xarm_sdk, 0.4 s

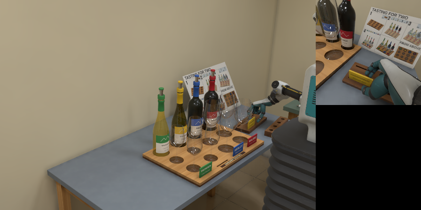R 519 -417 58, 0 41 -91, 99 11 5, 32, tips 15 23 124, 24 70 125, 6 70 125, -10 40 66, -22 39 59. Base. Camera -483 1399 989, 64 -66 -39, -72 -70 0
arm.set_servo_cartesian([519.4, -416.9, 58.2, 176.8, -24.1, 97.6])
arm.set_gripper_position(281)
arm.move_thumb(15.3, 23.5, 124.2)
arm.move_index(23.7, 70.3, 125.2)
arm.move_middle(6.4, 70.2, 125.0)
arm.move_ring(-9.7, 40.4, 66.1)
arm.move_little(-21.7, 39.3, 59.5)
base.move(0.0, 0.0, 0.0)

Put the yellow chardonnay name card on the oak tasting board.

arm.set_servo_cartesian([519.2, -417.2, 58.2, 176.8, -24.0, 97.6])
arm.set_gripper_position(194)
arm.move_thumb(15.6, 30.5, 123.8)
arm.move_index(21.9, 66.9, 125.2)
arm.move_middle(5.2, 65.9, 124.0)
arm.move_little(-21.6, 39.3, 59.5)
base.move(-0.1, 0.1, 0.0)
